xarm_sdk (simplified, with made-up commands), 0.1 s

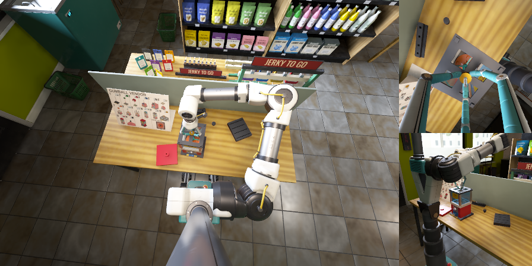R 387 55 278, 0 0 -100, -100 9 0, 24, tips 0 -18 198, 17 9 199, -16 9 199. Base. Camera 60 -3 1125, 36 1 -93, 3 -100 0
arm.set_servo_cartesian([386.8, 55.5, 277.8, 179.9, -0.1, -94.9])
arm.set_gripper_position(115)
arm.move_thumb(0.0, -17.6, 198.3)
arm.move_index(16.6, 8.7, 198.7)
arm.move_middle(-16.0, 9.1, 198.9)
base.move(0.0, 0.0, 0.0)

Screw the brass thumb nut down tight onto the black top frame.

arm.set_servo_cartesian([386.8, 55.2, 278.0, 179.9, -0.1, -104.7])
arm.set_gripper_position(43)
arm.move_thumb(0.0, -1.0, 192.6)
arm.move_index(-7.4, -0.2, 189.7)
arm.move_middle(6.7, -4.5, 189.1)
base.move(0.0, 0.1, 0.0)
